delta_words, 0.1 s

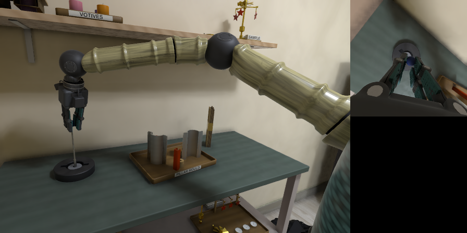R -372 245 701, -20 96 19, 67 0 74, 19. Base. Camera 453, 1 27 96, 100 -5 0

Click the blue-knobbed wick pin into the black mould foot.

R down 7 away 1 tipaway 0 close 9 B500500500
